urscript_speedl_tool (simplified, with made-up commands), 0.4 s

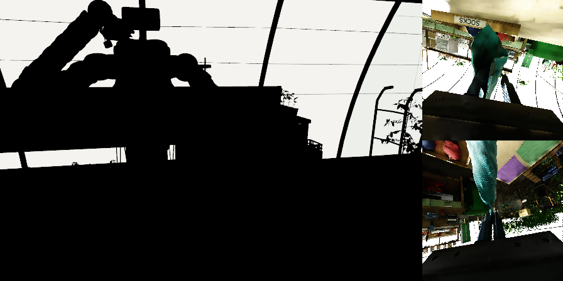R -277 -76 1090, 65 64 -41, 54 -1 84, 5. L -239 318 1160, -2 10 -99, 100 0 -2, 38. Base. Camera 1282, 0 23 97, 100 -1 0

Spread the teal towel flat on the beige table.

right: speedl(in_tool([0.000, 0.000, 0.000, 0.00, 0.00, 0.00]), a=5)
right: rq_move(239)
left: speedl(in_tool([0.001, 0.004, 0.040, 0.00, 0.00, 0.00]), a=5)
left: rq_move(167)
set_base([0.000, 0.000, 0.000])
